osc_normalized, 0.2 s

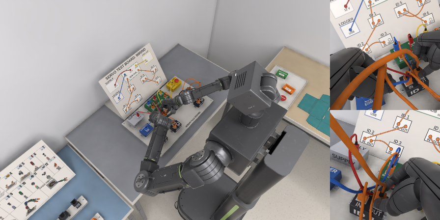R 516 -43 859, 3 44 -90, 100 -1 3, 2, tips 13 28 105, 15 48 106, 6 37 53, -9 36 47, -18 35 42. L 480 31 914, 1 -37 -93, -100 -1 0, 0, tips 12 -37 104, 20 -40 105, 6 -38 53, -9 -36 47, -18 -35 43. Base. Camera -25 522 2067, 38 -40 -84, -75 -67 -2

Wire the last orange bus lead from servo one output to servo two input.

[-0.001, -0.001, -0.013, -0.004, -0.004, -0.023, 1.00, 0.000, 0.000, 0.000, 0.000, 0.000, 0.000, 0.000, 0.000, 0.000, 0.000, 0.000, 0.000, 0.000, 0.000, 0.000, 0.000, 0.000, 0.000, 0.000, 0.000, 0.000, 1.00, 0.000, 0.000, 0.000, 0.000, 0.000, 0.000, 0.000, 0.000, 0.000, 0.000, 0.000, 0.000, 0.000, 0.000, 0.000, 0.000, 0.000, 0.000]
